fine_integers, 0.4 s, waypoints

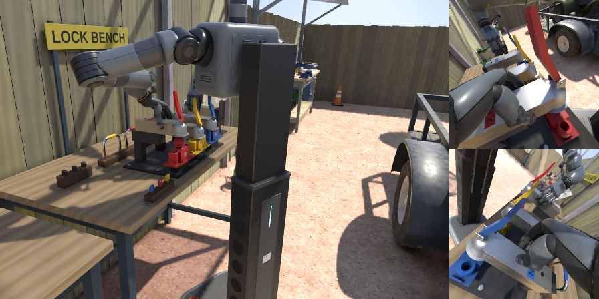R 533 -190 1065, -3 0 -100, -45 89 1, 14, tips 17 31 123, 25 62 124, 6 62 125, -14 62 121. L 361 113 1066, -30 -14 -94, -43 90 0, 52, tips 17 -13 124, 27 -81 125, 6 -81 124, -16 -81 121. Base. Camera -841 856 1437, 70 -64 -33, -67 -75 3
53289,-19049,106496,7200,-30306,-28,1379,1670,3146,12343,2483,6157,12446,560,6192,12470,-1395,6238,12104,36121,11310,106648,6204,-27380,1078,5187,1744,-1302,12380,2668,-8131,12496,560,-8147,12443,-1566,-8131,12130,0,0,0

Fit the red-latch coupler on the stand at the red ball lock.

53223,-19073,106530,7201,-30312,-29,1364,1682,3140,12341,2449,6168,12444,560,6152,12426,-1415,6258,12110,36127,11280,103362,6207,-27379,1093,3700,2123,-4783,11478,2473,-6181,12179,560,-7025,12220,-1575,-7675,12088,5,0,1
